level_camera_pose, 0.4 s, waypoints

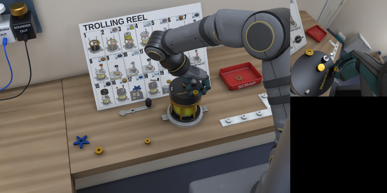R 113 697 713, 0 100 0, 100 0 3, 12, tips 12 27 104, 20 51 106, 5 51 105. Base. Camera 1658, -4 70 71, 100 6 0
R528674428500600500600500503012t500500500i500500500m500500500 B500500500

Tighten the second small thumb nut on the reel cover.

R528674428500600500564500577018t500497500i500504500m500504500
